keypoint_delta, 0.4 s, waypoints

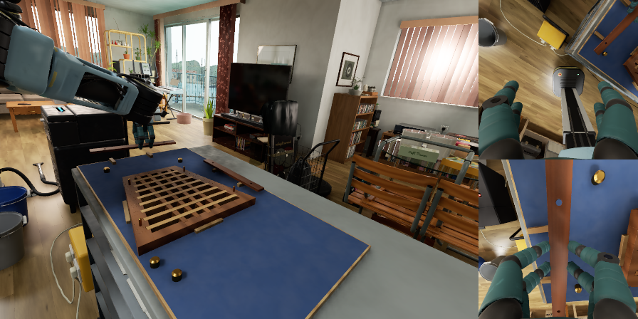R -343 290 864, 0 100 1, 59 1 -81, 22, tips 18 -18 130, 19 20 130, -19 20 130, -19 -18 130. L -647 65 742, 0 100 0, 97 0 -25, 112, tips 19 66 131, 19 -66 131, -19 -66 131, -19 66 131. Base. Camera 372, 3 35 94, 100 -8 0

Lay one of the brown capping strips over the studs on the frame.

R621498418520499491478499505t500517493i500473487m500473487r500526488 L501500499500500501500499501 B500500500
